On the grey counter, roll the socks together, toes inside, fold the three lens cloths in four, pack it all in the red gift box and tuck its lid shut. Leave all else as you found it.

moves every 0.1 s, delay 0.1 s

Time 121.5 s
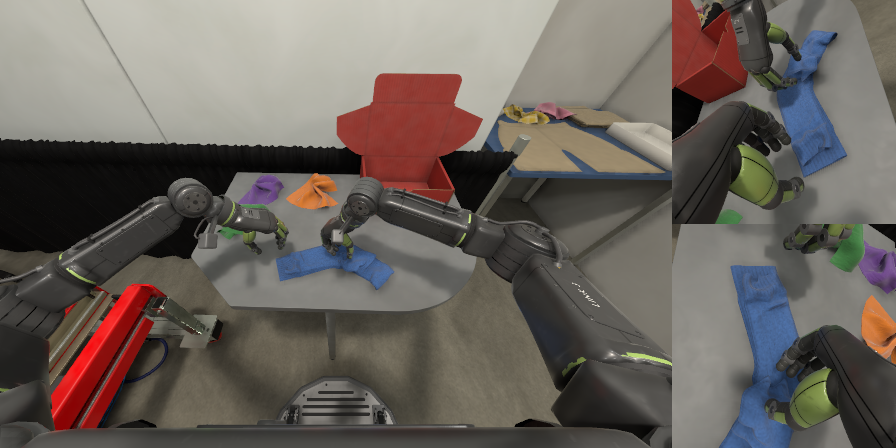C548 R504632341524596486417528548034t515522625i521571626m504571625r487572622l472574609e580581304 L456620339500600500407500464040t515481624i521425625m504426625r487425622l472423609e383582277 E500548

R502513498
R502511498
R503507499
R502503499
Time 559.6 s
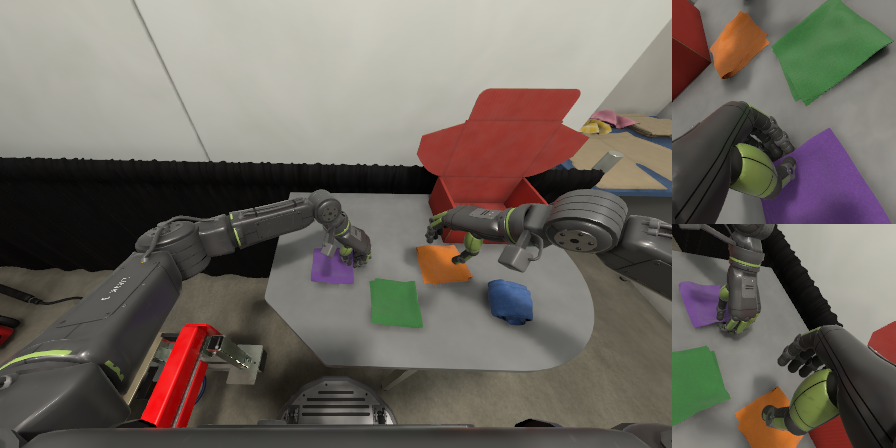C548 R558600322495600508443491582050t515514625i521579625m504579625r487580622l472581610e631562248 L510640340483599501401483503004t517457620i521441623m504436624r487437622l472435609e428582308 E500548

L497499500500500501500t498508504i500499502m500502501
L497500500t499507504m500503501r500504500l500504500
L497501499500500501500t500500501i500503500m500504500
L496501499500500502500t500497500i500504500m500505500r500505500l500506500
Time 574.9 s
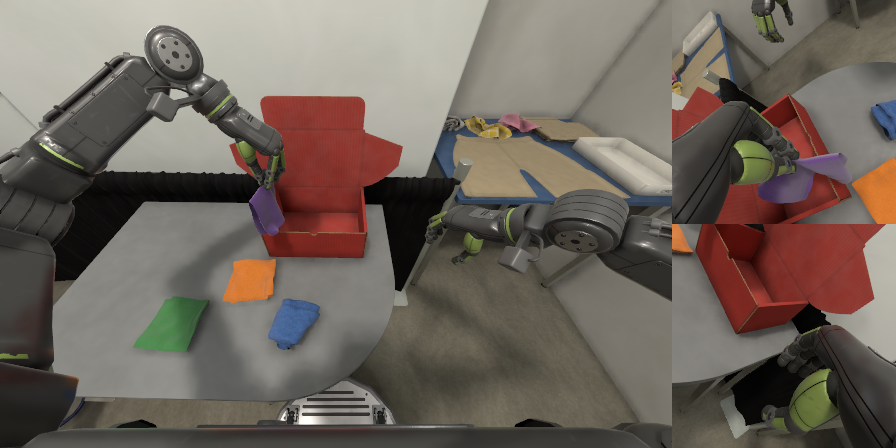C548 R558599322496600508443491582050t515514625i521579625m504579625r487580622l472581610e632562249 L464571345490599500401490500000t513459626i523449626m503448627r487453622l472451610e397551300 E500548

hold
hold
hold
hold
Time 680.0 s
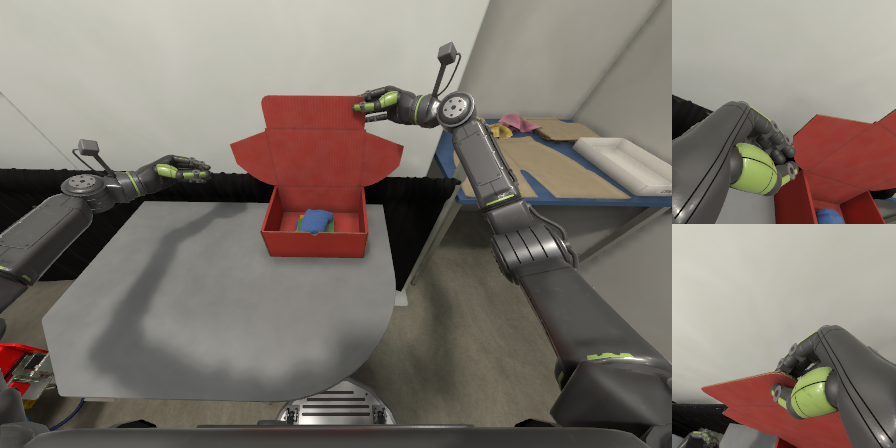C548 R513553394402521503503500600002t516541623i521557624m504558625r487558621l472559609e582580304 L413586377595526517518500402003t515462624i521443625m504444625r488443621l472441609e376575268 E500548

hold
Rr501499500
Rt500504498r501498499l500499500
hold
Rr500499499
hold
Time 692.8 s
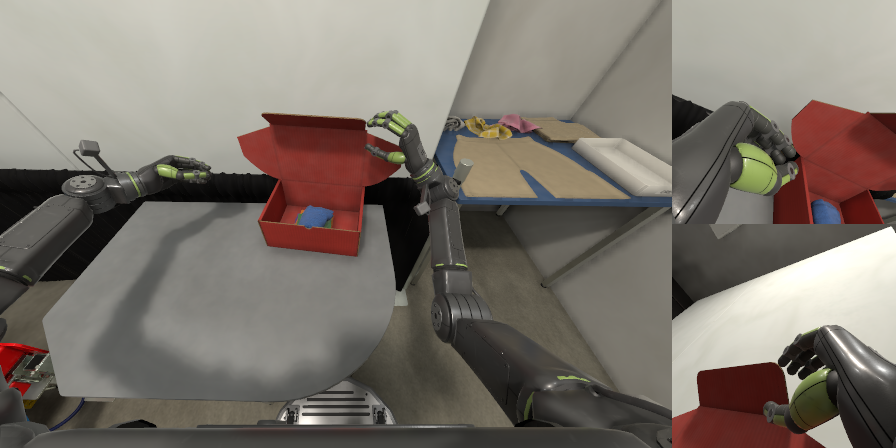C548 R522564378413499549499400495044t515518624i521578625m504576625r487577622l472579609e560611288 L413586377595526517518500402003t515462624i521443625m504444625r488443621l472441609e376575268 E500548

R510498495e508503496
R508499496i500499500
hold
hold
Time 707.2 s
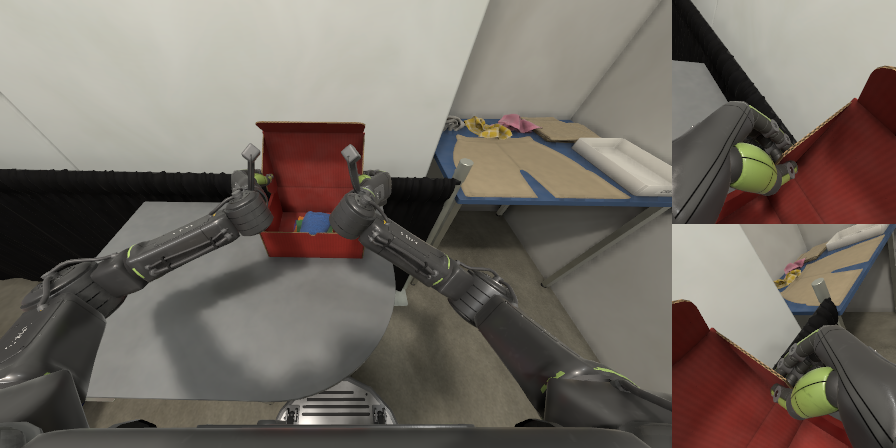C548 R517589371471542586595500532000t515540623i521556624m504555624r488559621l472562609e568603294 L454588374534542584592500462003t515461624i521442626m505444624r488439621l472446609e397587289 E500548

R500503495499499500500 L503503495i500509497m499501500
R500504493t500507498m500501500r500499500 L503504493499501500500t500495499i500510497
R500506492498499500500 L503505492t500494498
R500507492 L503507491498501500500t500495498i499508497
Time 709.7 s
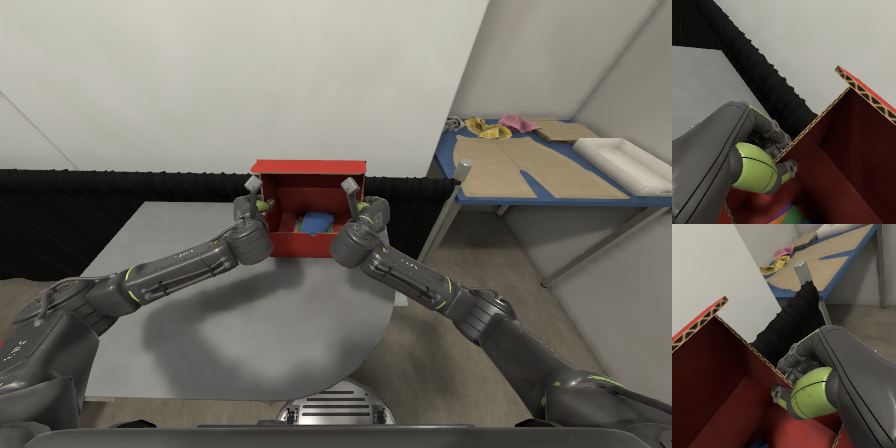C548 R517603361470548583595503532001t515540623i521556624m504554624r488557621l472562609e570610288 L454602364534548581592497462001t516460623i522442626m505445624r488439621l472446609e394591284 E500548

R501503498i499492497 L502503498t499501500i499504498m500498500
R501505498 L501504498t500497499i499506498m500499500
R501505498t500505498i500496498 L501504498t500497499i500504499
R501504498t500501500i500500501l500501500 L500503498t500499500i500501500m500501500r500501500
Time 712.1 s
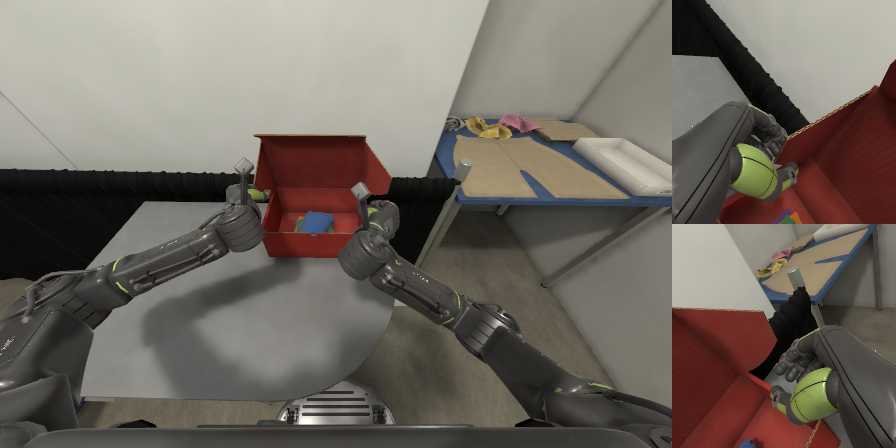C548 R521599354470549582594502534017t515533623i521565625m504565625r488567621l473569609e573613282 L452594365535549580592497461013t516463622i521434624m504435624r488435622l472433609e393588285 E500548

R510488497499493495500t500502500i500499500r500497500l500498500 L498498499t500502500i501500500
R512487497499490494500t500499500i500498500m500498500 L498499499t500498500i500502500
R511488498500490494500t501503500m500499500l500498500 L498499499t500502501i500500499
R509491498500492495500t500499500i500498500m500498500 Lt500498500i500502500
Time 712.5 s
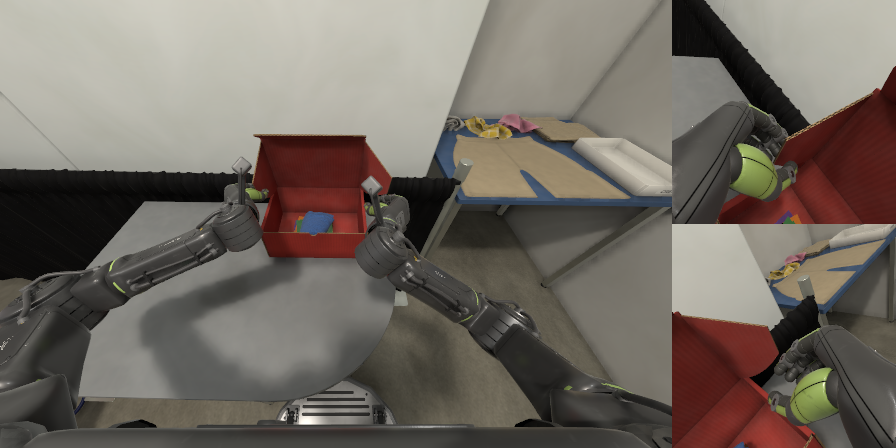C548 R524595353465552578590496543019t515531624i521565625m504565625r488565621l473567609e579611283 L451594365535549580592497461013t516463622i521434624m504435624r488435622l472433609e392588284 E500548

R506494499500495497500t500504499i500498499 Lt500498499
Rt500498500i500499500 L500499499t501495499i500505500m500504500r500503500l500503500
R501498499 Li500505499l500504500
R500499499500500500500 Lt500496499r500503500
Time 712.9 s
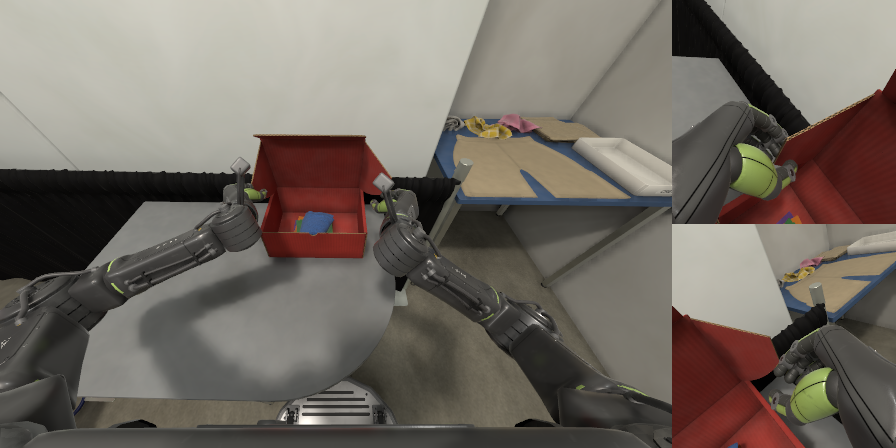C548 R527592352461554575586492550016t515532624i521563625m504563625r488564621l472566609e584609282 L451594365535549580592497461008t516460621i521436625m504437624r488437622l472435609e391587284 E500548

Lt500497499i500504499m500503499r500503499l501503500
Lt500497499m500503499l501502500
Lr500502500
R502499499t500498500i500502500m500502500r500502500l500502500 Lm500502500l500501500
R506499499 Li500503500r500501500l500501500
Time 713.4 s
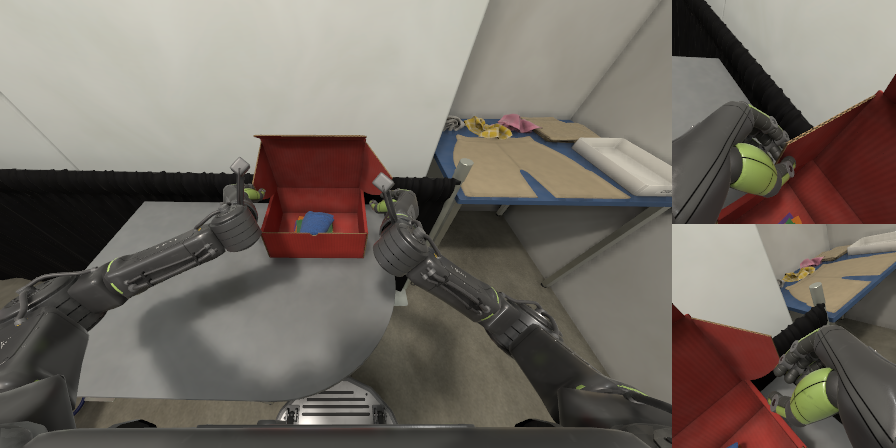C548 R527592352461554575586492550018t515530624i521563625m504563625r488564621l472566609e584609282 L451594365535549580592497461002t516457621i521439624m504440624r488441622l473439609e392587284 E500548

R512498501501501502500t500495500i500505500m500505500r500505500l500505500e510497496 Lt500497500
R516498503501502503500e513497494 Lr500502500l500501500
R518498505502503504500t500494500i500506500m500506500r500505500l500506500e513497493 Lt500496499i500504499m500503500l500502500
R516498507502503504500e510498494 Lr500502500
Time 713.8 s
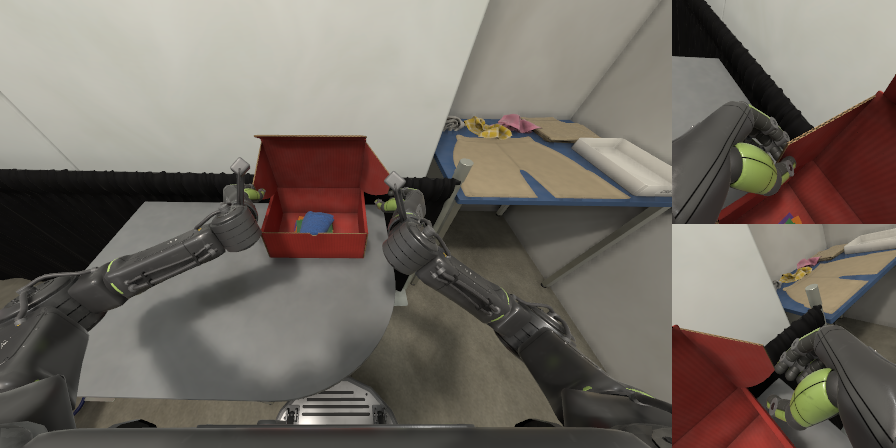C548 R532592354461551577588495548029t515525624i521569625m504568625r488569621l472571609e589608280 L451594365535549580592497461001t516456621i521440625m504440625r488442622l472440609e391588284 E500548

R513498509501502504500m500504500r500503500 Lt500495498i500505498m500504499l500502500
R509497513501502504500 Lr500502500
R507497516502503503500i500501500l500501500
R504496517502502503500 Li499504499
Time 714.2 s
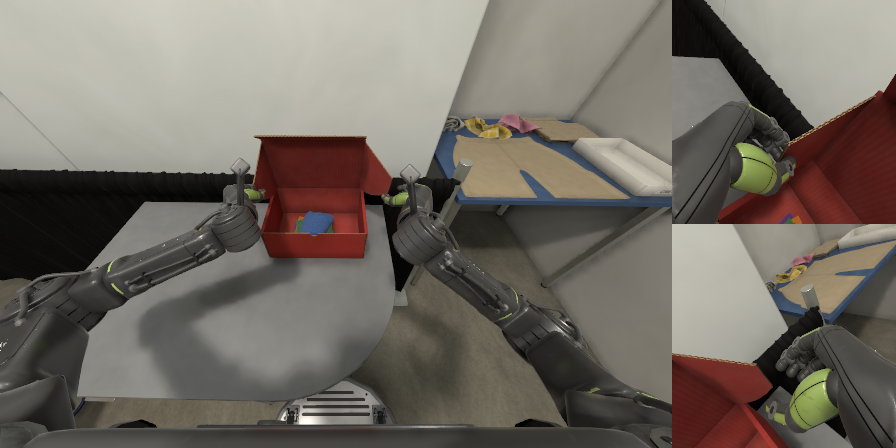C548 R536591359461548579589498545034t515522624i521571625m504572625r488572621l472574609e590608279 L451594365535549580592497461001t516456621i521440624m504441625r488444622l472442609e391588284 E500548

R502496517i500499500r500498500l500499500
R496497515500501501500t501506500i500497500m500498500
R490498514t500504500i500495500m500495500r500496500l500495500
R487497513r500496500e488497513 Ll500501500
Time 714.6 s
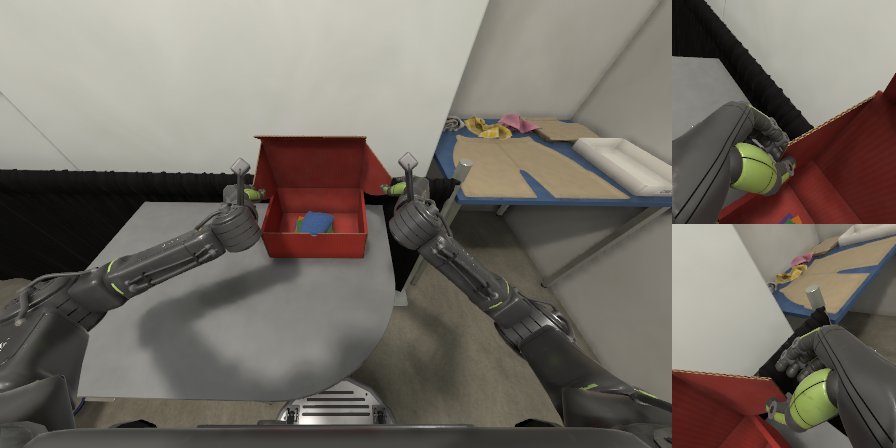C548 R535590367461546580590500544029t515526624i521569625m504570625r488570621l472572609e586607283 L451594365535549580592497461001t516456621i520440624m504441625r488445622l472442609e391588284 E500548

R487498512t500503500i500495500m500495500r500495500l500495500
R491498509m500496500 Lt501494498
R494498506l500498500
R497498502t500503499i500497499
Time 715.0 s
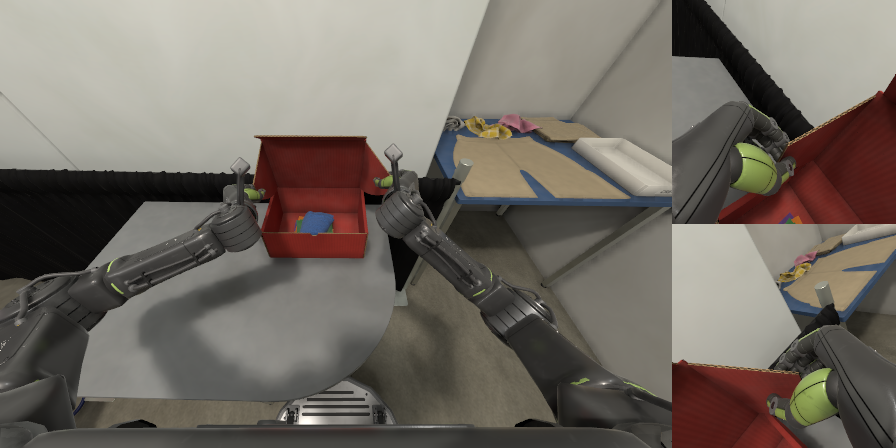C548 R531590371461546580590500543022t515528624i521565625m504565625r488566621l472568609e582606286 L451594365535549580592497461000t516456621i520440624m504441625r488445622l472443609e392588284 E500548

Rt500501500i500499500
Rt500505499i500497499m500498499
Rt501511497i500494498m500496499 Li500505499
Rt500498500i500501500m501500500
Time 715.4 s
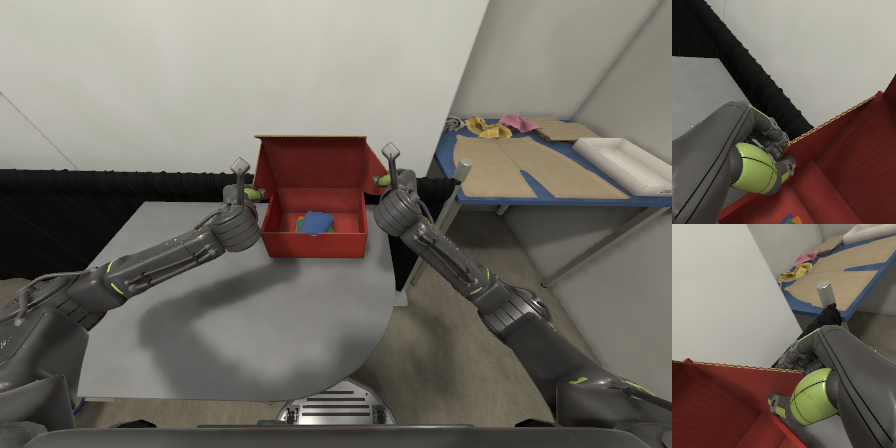C548 R530590372461546580590500544014t516533623i521561624m504563625r488565621l472567609e581606287 L451594365535549580592497461000t516456621i520440624m504441625r488445622l472443609e392588284 E500548

Rt499496502m500501501
Rt499494502m500501501r500497500l500496500 Lt500497499i500502499m500502499
Rt500505500i500498500m500498500 Lt500499500i500500499m500500501
Rt500503499i500500501m500499499 Lt500502500i500497500m500498500r500498500l500498500
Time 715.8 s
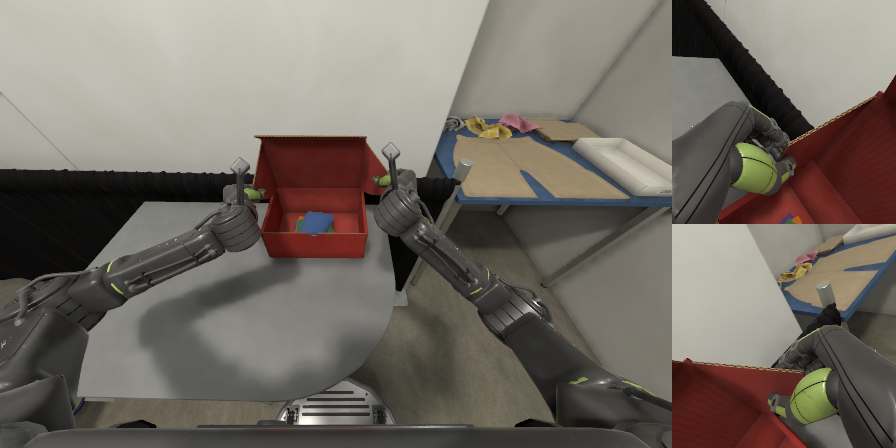C548 R531590372461546580590500544017t515531624i521563625m504563625r488563621l472565609e581606287 L451594365535549580592497461001t516457622i521440625m504441625r488445622l472443609e391588284 E500548

Rt501509498i500496499m500497499 Lt500504500i500496500m500496500r500495500l500495500
Rt500501500i500500499m500499500
Rt501508498i500496499m500498500 Lr500497500l500497500
Rt499495502i500503501m500501501 Lm500499500
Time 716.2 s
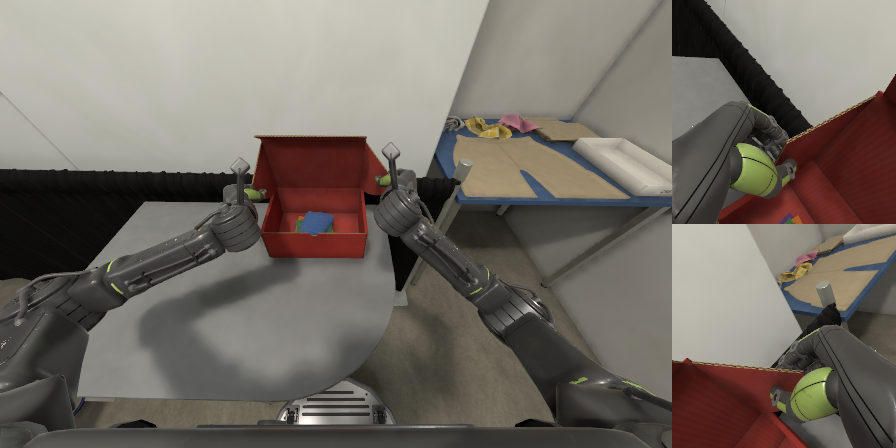C548 R531590372461546580590500544009t516537623i521561624m504561625r488562621l472563609e581606287 L451594365535549580592497461008t516460622i521436625m504437625r488440622l472438609e391587284 E500548

Rt500502499i500499500m500499500 Lm500499500
Rt500508498i500495499m500497499r500497500l501498500
Rt502517494i499490497m500495498
hold
Rm500496498r500497499 Lm500501500
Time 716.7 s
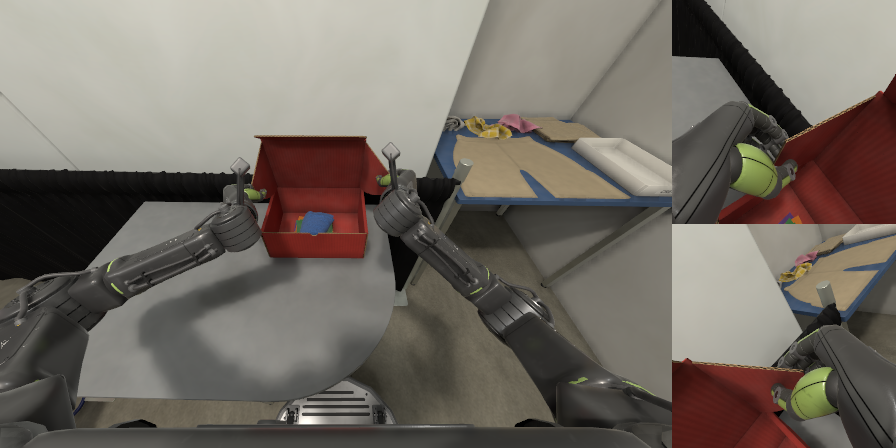C548 R531590372461546580590500544002t516541622i521556624m504559624r488562622l472563609e581606287 L451594365535549580592497461009t516461622i521436625m504436625r488440622l472438609e391587284 E500548

Ri500496499m500496499r500496499l500498500
hold
Rt501512495
Rt501513495i500496499m501496499l501498499
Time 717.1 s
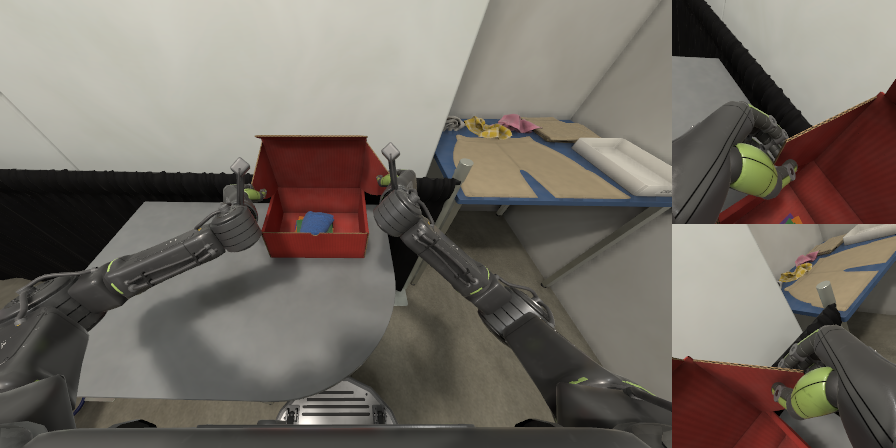C548 R530590372461546580590500544000t516542622i520555623m504558624r487561622l472562610e581606287 L451594365535549580592497461009t516461622i521436625m504437625r488440622l472438609e392587284 E500548

hold
Ri500495498
Rm500495498 Li500501500m500500499
Rt501513495l500501500 Li500502500
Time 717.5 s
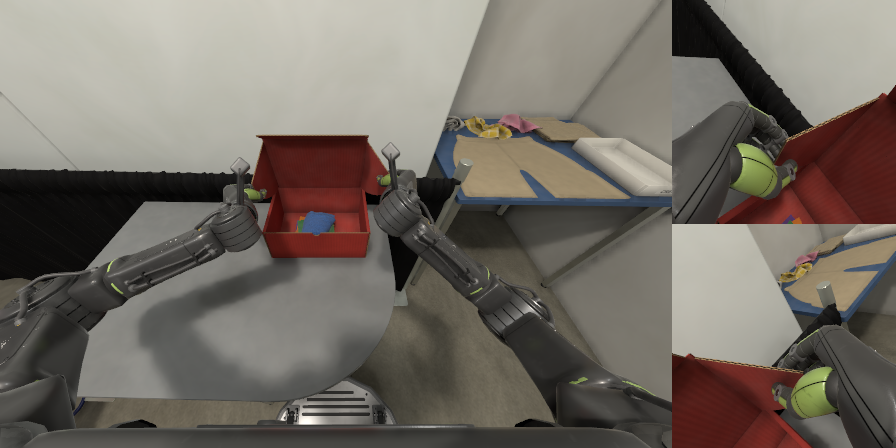C548 R531590372461546580590500544000t515542622i521554624m504557625r487560622l472560609e581606287 L451594365535549580592497461009t516461622i521436625m504436625r488440622l472438609e391587284 E500548

hold
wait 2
R499500498 L503498499m500500501
R496500496501500501500t502514494 L505498499i500502500
R493500494501501501500 L506498499
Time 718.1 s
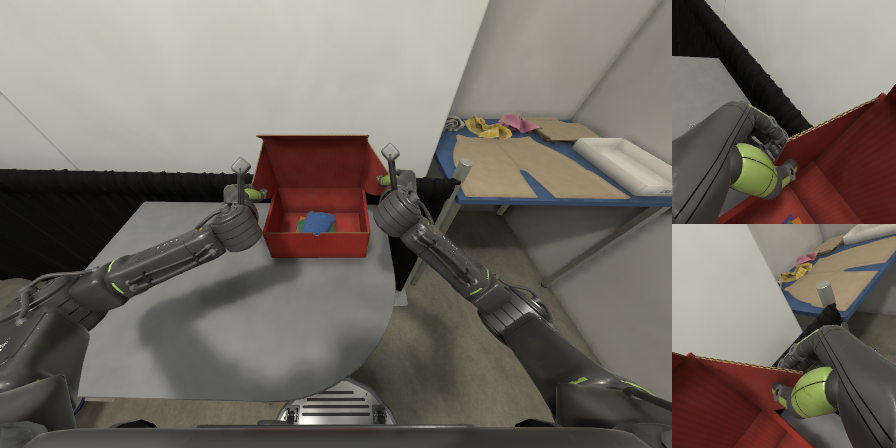C548 R530590371461545580590500544000t516542622i521555624m504557625r487560622l472561609e581606287 L452594365535549580592497461009t516461622i521437625m504436625r488440622l472438609e392588284 E500548

R492501493500502501500 L507497500e504498506
R490500494500502501500 L507497500
R490500494500502500500 L506498500
R489500494500502500500 L505498500i499502499
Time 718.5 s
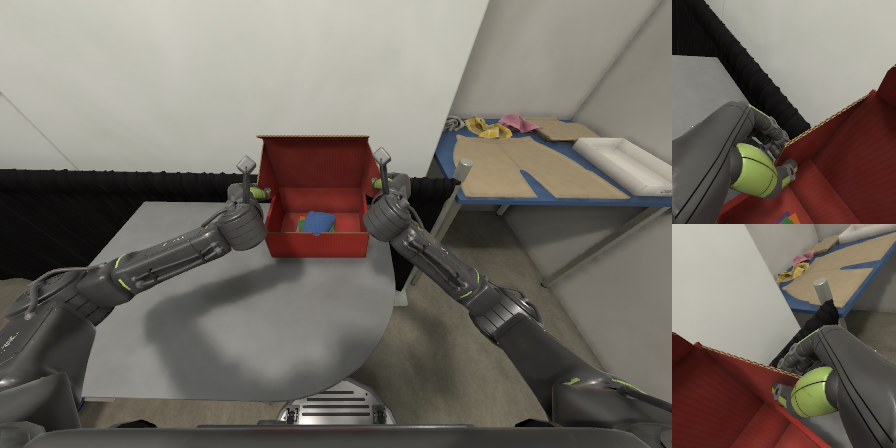C548 R526590369463545581591500541000t516543622i521556624m504557624r488558621l472561609e576608287 L454593365535549580592497461008t516461622i521438625m504436625r488440622l472438609e394587286 E500548

R489500495500503500500t500512495i499492497r500499500 L504498500
R488500496e488499505 L504498500
R487500497500502500500e489498505 L505498500i500501499
R487500497 L505498500
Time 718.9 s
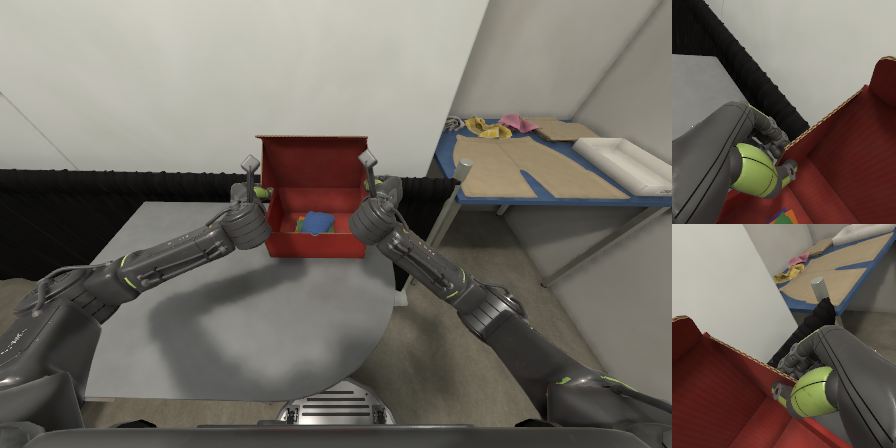C548 R522591368466545583593500538000t516542622i520556624m504556624r488557621l472561609e573608289 L455593366535549580592497461008t516461622i520438624m504436625r488440622l472438609e395588287 E500548

R488501497500501500500m500498499r500499500 L504499499
R492502496 L503499498i501501500
R496503495 L502500497
R499506493499500500500 L501503495
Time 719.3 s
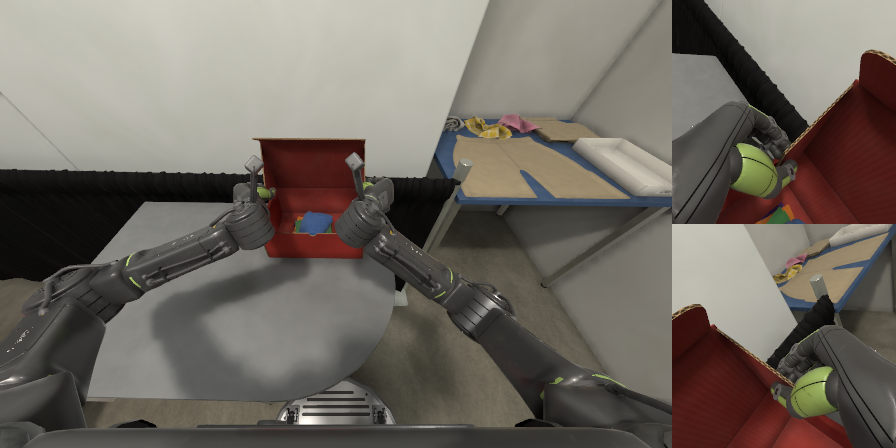C548 R518592367468545583593500536000t517542623i520557624m504556624r488557621l472561609e568608290 L457593366535549580592497461008t516461622i520438624m504436625r488440622l472438609e396588288 E500548

R500509492t499513494r500499500 L500505493
R500510492498499500500 L500505493
R500509493 L501505494
R500509494499500499500 L501505495
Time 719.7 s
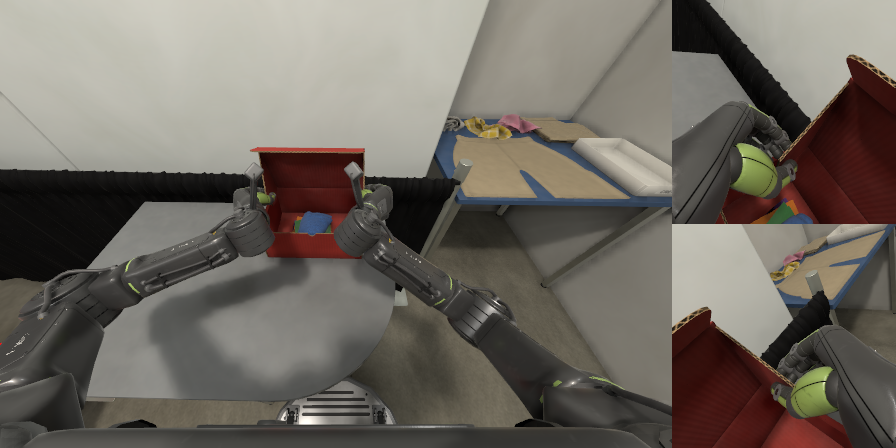C548 R517596364468546583593501536000t516542622i520557624m504556624r488556621l472561609e568611287 L457596363535549580592497461008t516461622i521438624m504436625r488440622l472438609e396590286 E500548

R500510494499500499500r500499500 L500505494
R501511494 L500505494
R502511494 L499506494
R502511495498499500500e506502497 L499506495
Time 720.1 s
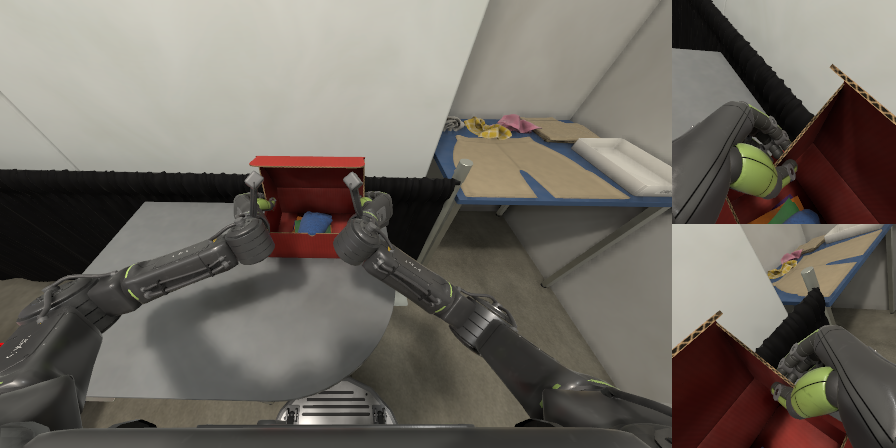C548 R517600361468547582593500536000t516542622i520557624m504556624r488555621l472561609e569613285 L456599361535549580592497461008t516461622i521438624m504436625r488440622l472438609e395591285 E500548

R502510496m500499500r500499500 L499505495i500501500
R502508497499500499500 L499504496
R503507498 L500502497
L500501498i500502500
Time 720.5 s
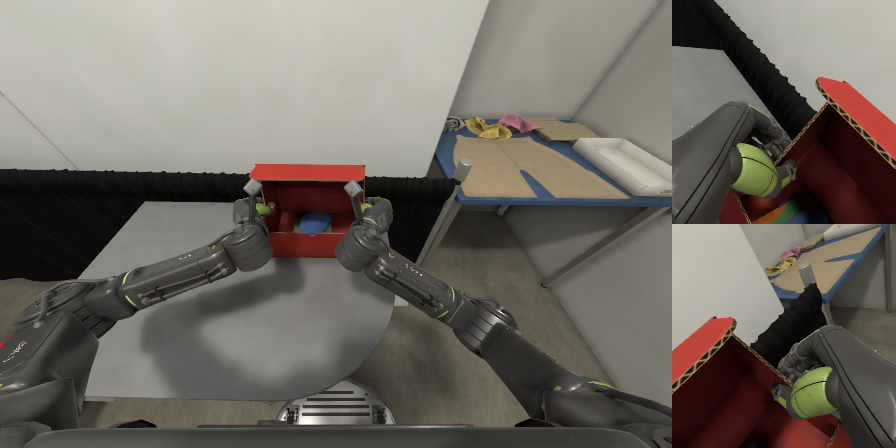C548 R518603360468548582593500536000t516542622i520556624m504556624r488554621l472561609e571613284 L456601360535549580592497461008t516461622i521437625m504436625r488440622l472438609e394592283 E500548

R502502499499500500500t499514494r500499500
hold
R502501500
hold
Rt498514494r500499500 L502498499
L501497495t500509501i500495500m500496500r500491500l500491500
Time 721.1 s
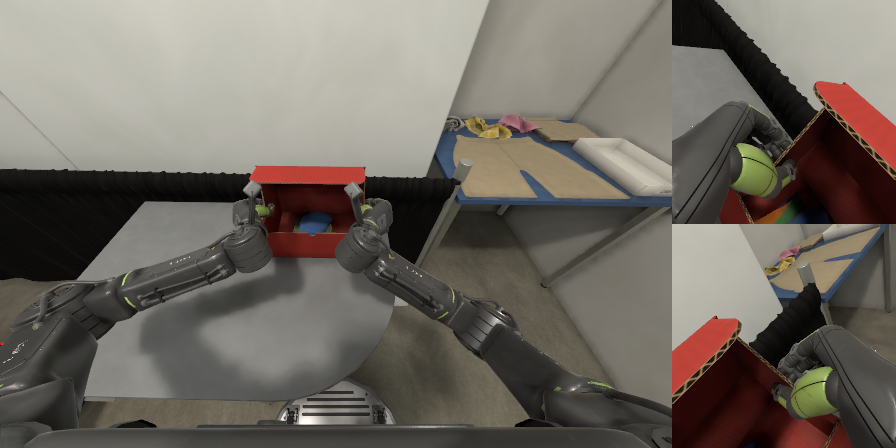C548 R518603360468548582593500536000t516542622i520556624m504556624r488553621l472561609e571613284 L455601359535549580592497461008t516461622i520438625m504436625r488440622l472438609e394592283 E500548

L498494489t499511502i500493500m500495500e494495497
L495490482t499511502i501492500e490493495
R502501499i500491497r500498499 L494485477t499507501i501495500e489493493
L490481480500504503500t500502501i501501500m500502500r500502500l500502500e483487489
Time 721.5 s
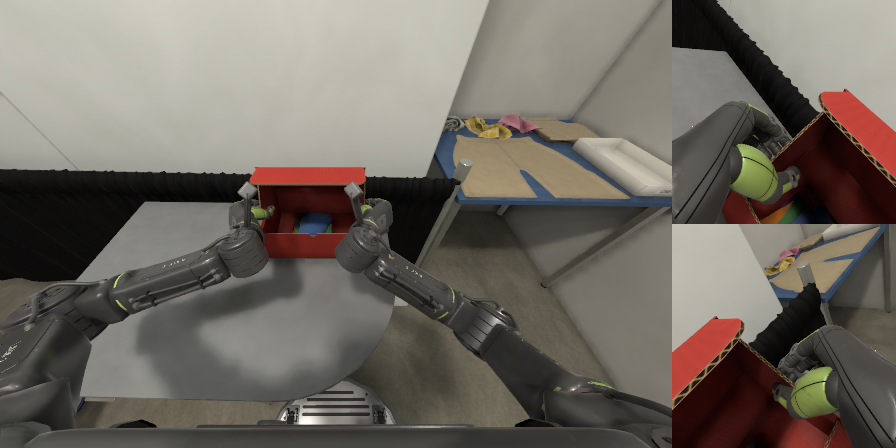C548 R518603360468548582593500536000t516542622i520557624m504556624r488553621l472561609e571613283 L454599355535549580592497461024t515470623i521430625m504432625r488432622l472430609e391590282 E500548

L484478488499510507500i500504501
L481477494499514509500t500497500i500504500m500505500r500505500l500504500
L483477497499516510500t500497500i500505500
L486478500499516510500t500499500i500502500m501500500r500504500l500504500
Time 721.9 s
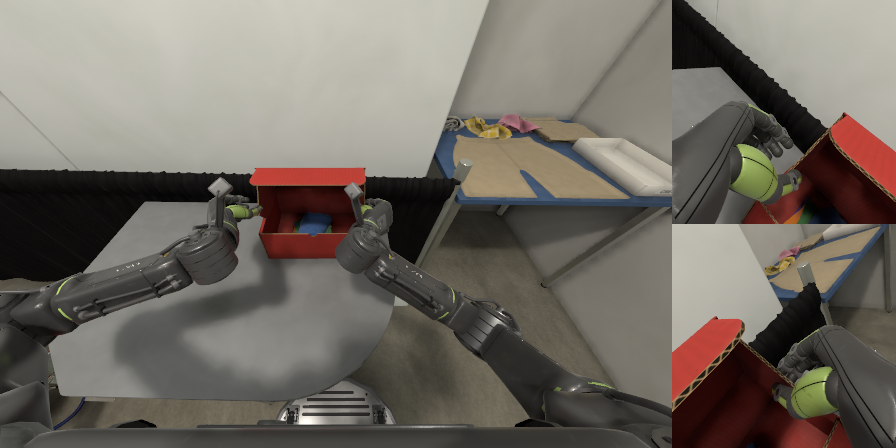C548 R518603360468548582593500536000t516542622i520556624m504556624r487552621l472561609e571614283 L448591349541552575587504450024t515472624i521432626m504434625r488434622l472432609e381581274 E500548

L488479502499515510500t500495499i499504499m501500499
L490480504499515510500t500497500i500505500m500504500r500503500l501504500
L492481505499514510500t500497500i500505500
Rr501500500 L493481505500514509500t500498500i500502500m500501500r500503500l500503500
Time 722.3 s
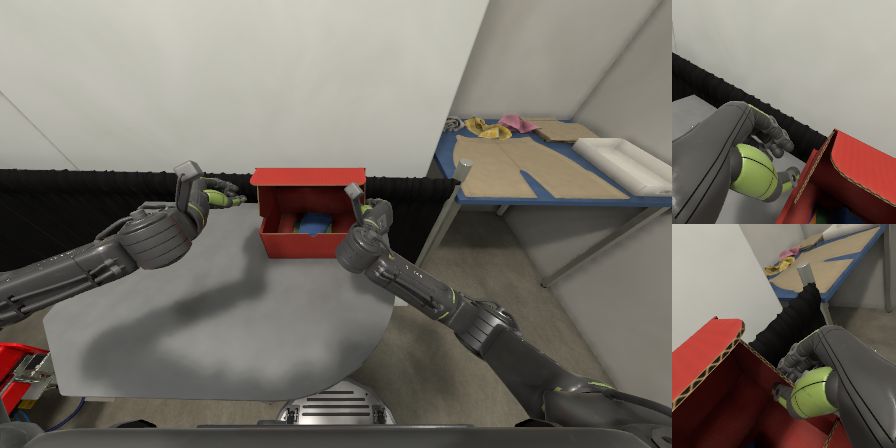C548 R518603360468548582593500536000t516542622i520556624m504556624r487552621l472561609e571614283 L442582350549561562569517430015t515468624i521438625m504438625r488438622l472437609e371567263 E500548

L495481505500515509500t500498500i500503500m500503500l500502500
L498482505499514509500t500497499i500502499m500501499
L501481506499514509500t501492497i500505498m500503499
L503480505499514510500t500499500i500501500m500501500
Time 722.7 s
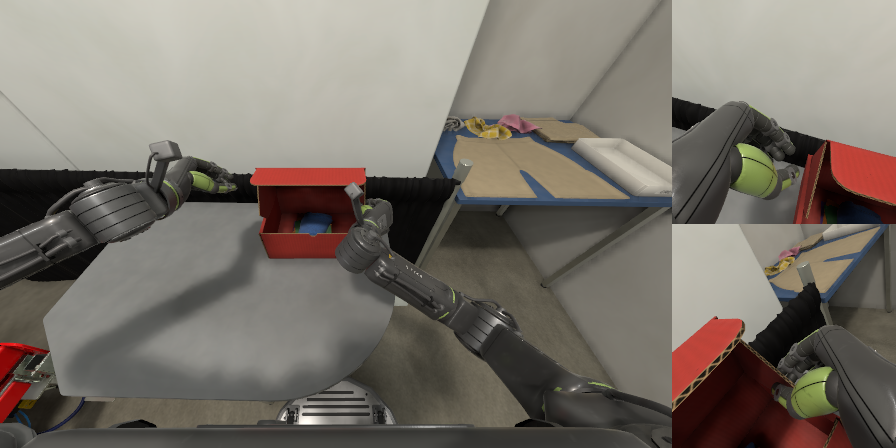C548 R518603360469549582593500536000t516542622i520556624m504556624r488552621l472561609e571614283 L440576352551568552552523418010t515466624i521441625m504440625r488441622l472439609e369562260 E500548

L504480505500515510500t500494499i500503500m500502500
L506481505500515509500t499505502i500497501m500499501r500501500l500501500
L508482506499514509500t500496499i500502499m500502500
L509483505499514510500t500502501i499500500m500500501
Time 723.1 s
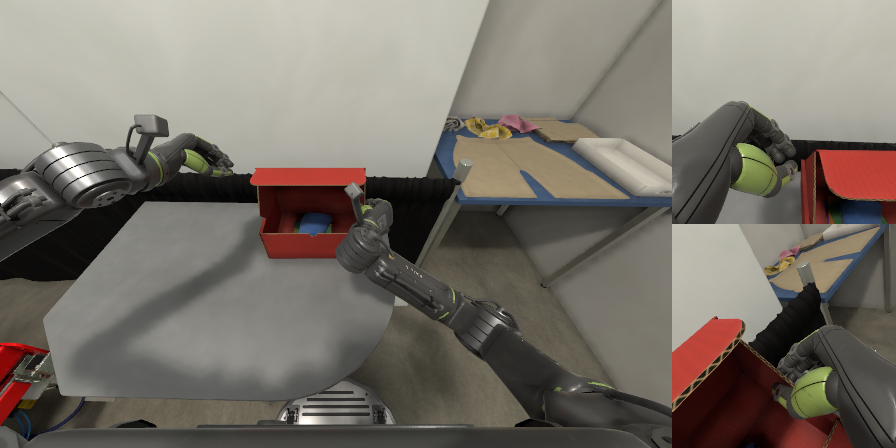C548 R518603360468549582593500536000t516542622i520556624m504556624r488552621l472561609e571614283 L442568354551576540530529409003t515461623i521443625m504442625r488441622l472439609e370559262 E500548

L510485505499515510500t501493498i500505499m500502499e505493515
L510488505500515510500t500502501i500498501m500501500
L511492505500514510500t500495498i500502499m500503499
Rr499501500 L511495504499514509500t500502501i500498501m500500501
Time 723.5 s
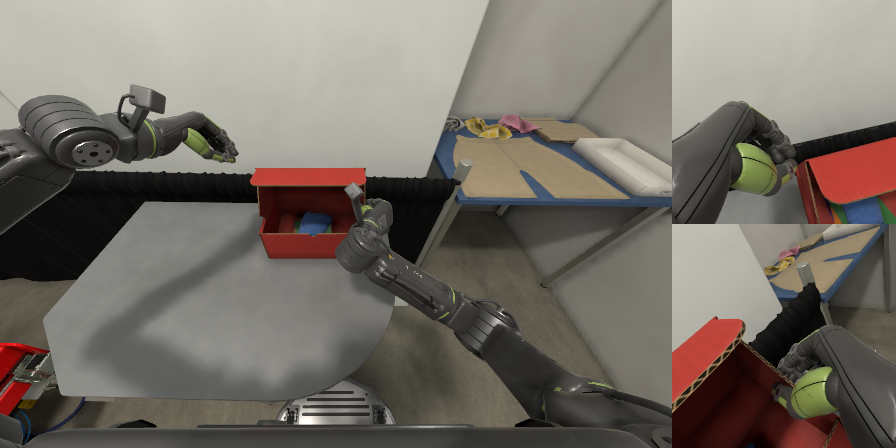C548 R518603360468549582593500536000t516542622i520556624m504556624r488552621l472561609e571614283 L446562357546584527502530405001t516460623i521444625m504443625r488442622l472440609e373557271 E500548

L513496504499514509500t500494498i500503499m500502499
Ri500491497r500499500 L515496504500514510500t501490496i500506498m500502498
L517497505500515510500t499505502i500499501m500499501
L518497505499515509500m500498501
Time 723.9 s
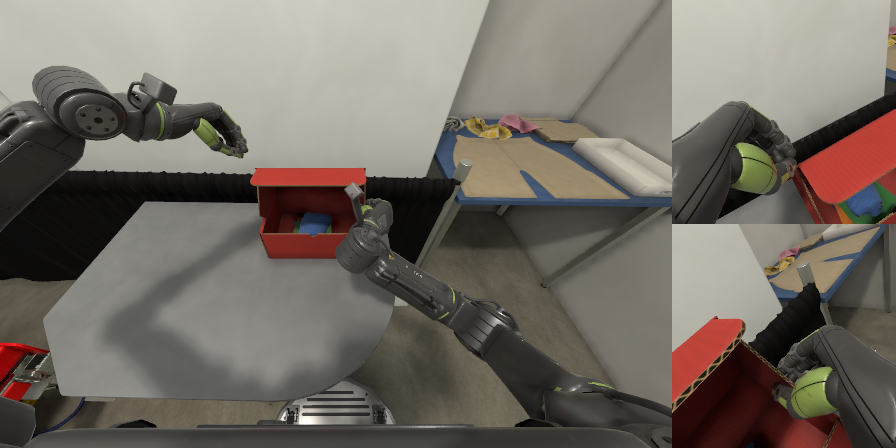C548 R518603360469549582593500536000t516542622i521556624m504556624r488552621l472561609e571614283 L451561358539591517477528407000t515455621i521445624m504446623r488442622l472440609e378556279 E500548

L519497504499514509500
L520497504499514510500t500503501m500499500
L521497504500514510500
L522498504500514510500
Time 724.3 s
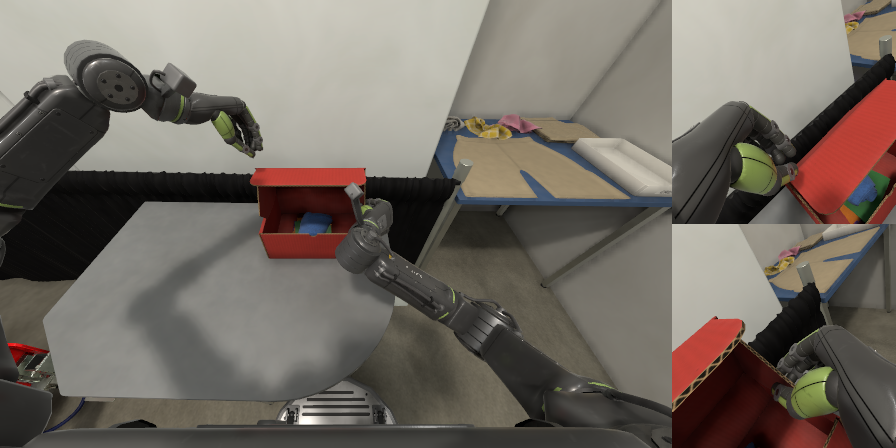C548 R518603360469549582593500536000t516542622i521556624m504556624r488552621l472561609e571614283 L458560360528596508454521414005t515463624i521443626m504443625r488442622l472440609e386554289 E500548

L521499505499514510500
L522501505499514509500
L523504505499514509500e523492519
L524509505499514509500e524492518
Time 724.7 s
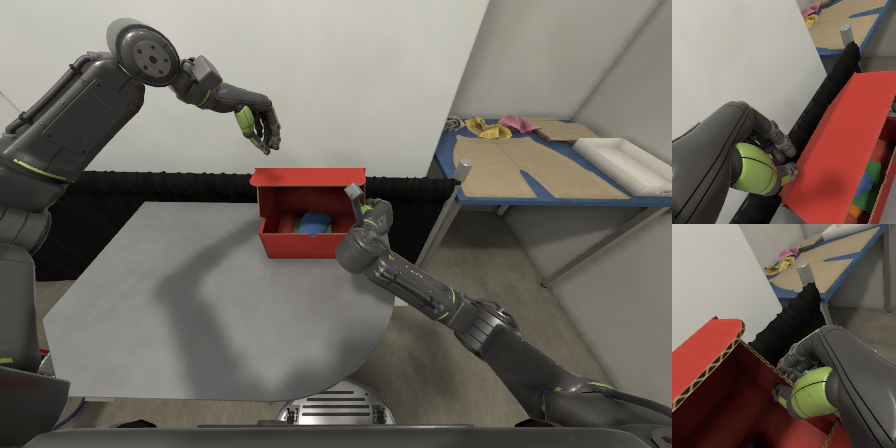C548 R518603360469549582593500536000t516542622i521556624m504556624r488552621l472561609e571614283 L466561362517599503437513424005t515463624i521443626m504443625r488442622l472440609e393551296 E500548

Re501499500 L526512505500514509500e526496518
L524514504500513509500
L518510503500510506500
L510507502500505504500
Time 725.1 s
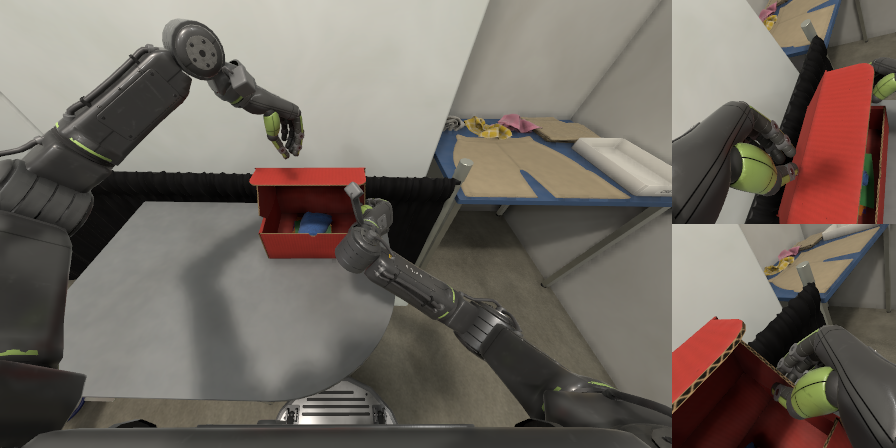C548 R518604360468549582593500536000t516541623i521556624m504556624r488552621l472561609e571614283 L476567365502600500420502440005t515463624i521443626m504443625r488442622l472440609e405549305 E500548

L504502500
hold
hold
hold
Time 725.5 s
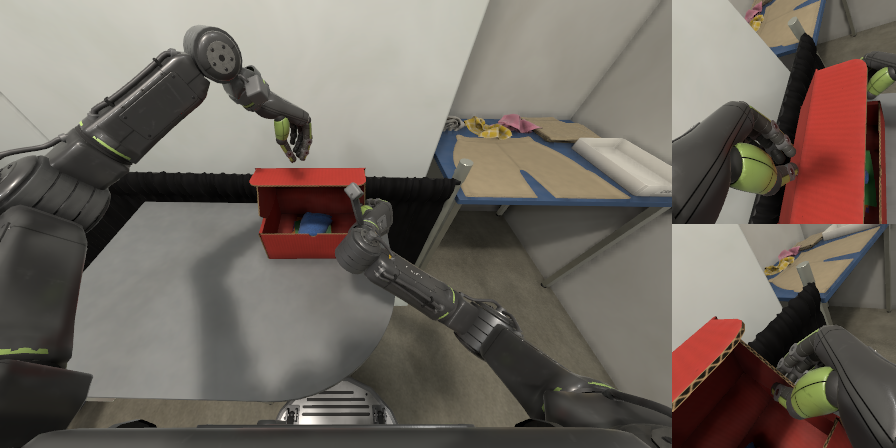C548 R518603360469549582593500536000t516541623i521556624m504556624r488552621l472561609e571614283 L478568365500600500418500442005t515463624i521443626m504443625r488442622l472440609e406549306 E500548

L504501498
L508503498
L510504498500501500500
L509504498
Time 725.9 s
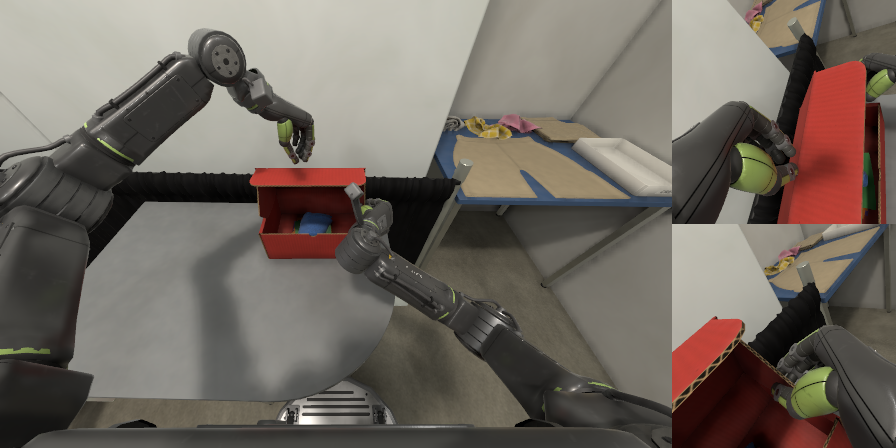C548 R518603360469549582593500536000t516541623i521556624m504556624r488552621l472561609e571614283 L480569365500600500418500442005t515463624i521443626m504443625r488442622l472440609e407550306 E500548

L508505498
L508504498
L506502499
hold
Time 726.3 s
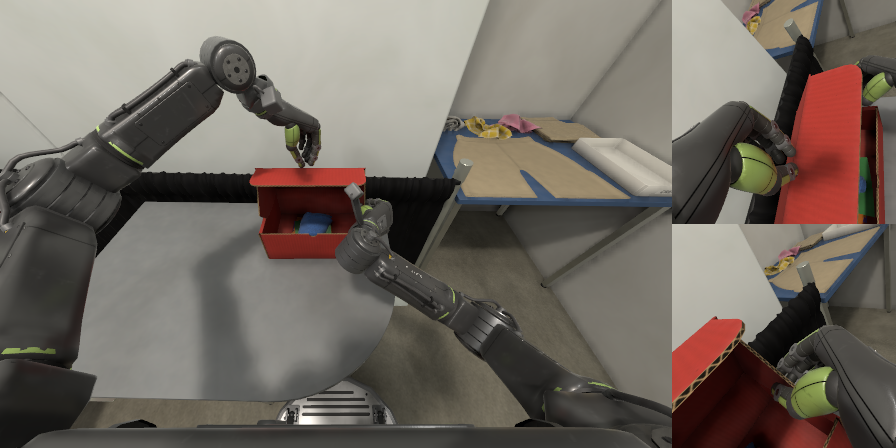C548 R518603360469549582593500536000t516541623i521556624m504556624r488552621l472561609e571614283 L483571364500600500418500443005t515463624i521443626m504443625r488442622l472440609e409551307 E500548

L500499499
hold
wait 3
L501500499
hold
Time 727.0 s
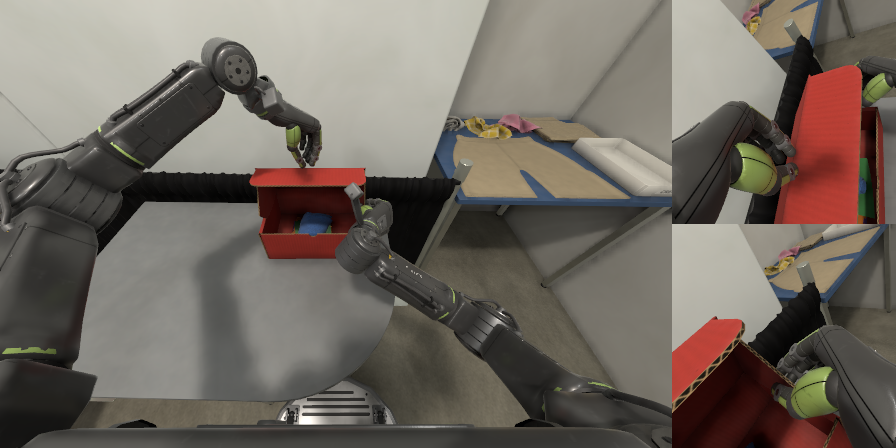C548 R518603360468549582593500536000t516541623i521556624m504556624r488552621l472561609e571614283 L483571365500600500418500443005t515463624i521443626m504443625r488442622l472440609e409551307 E500548

L501501498
L501502498
L500503499
L500502499
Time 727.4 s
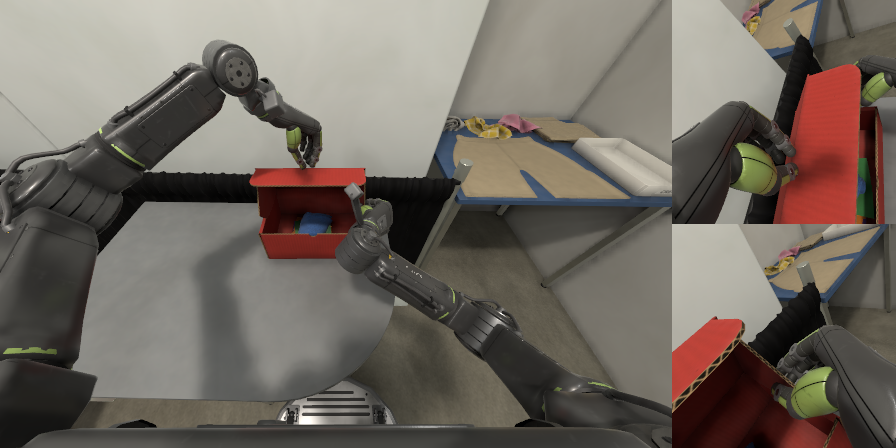C548 R518603360468549582593500536000t516541623i521556624m504556624r488552621l472561609e571614283 L483572364500600500418500443005t515463624i521443626m504443625r488442622l472440609e409551307 E500548

R500499499 L501499499
L501498499
hold
hold
